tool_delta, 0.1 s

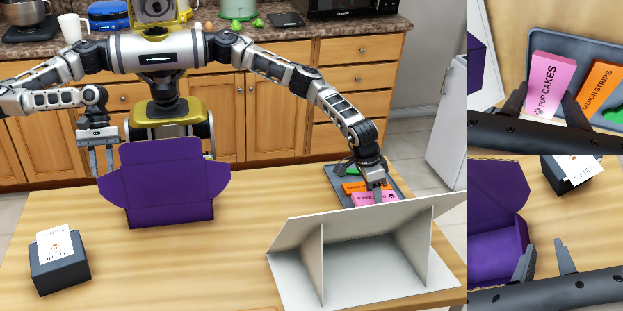R -376 706 941, 7 85 -52, -99 0 -14, 30. L 372 791 915, 28 96 -8, -7 10 99, 54. Base. Camera 840, -1 57 82, 100 3 0

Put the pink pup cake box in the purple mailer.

R500500500 L492496463500500500498 B500500500
